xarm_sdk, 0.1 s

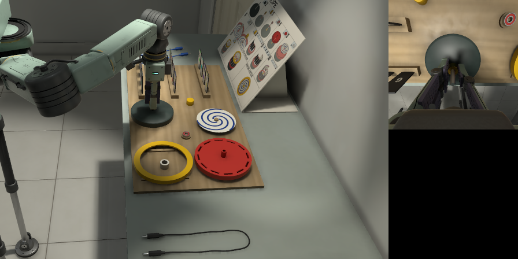R 616 -37 63, 0 0 -100, 0 -100 0, 18. Base. Camera 509 -1135 826, 17 77 -61, 99 -15 9
arm.set_servo_cartesian([615.7, -36.7, 62.8, 179.8, 0.2, 0.0])
arm.set_gripper_position(126)
base.move(0.0, 0.0, 0.0)

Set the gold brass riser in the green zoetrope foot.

arm.set_servo_cartesian([615.7, -36.6, 50.9, 179.8, 0.0, 0.1])
arm.set_gripper_position(67)
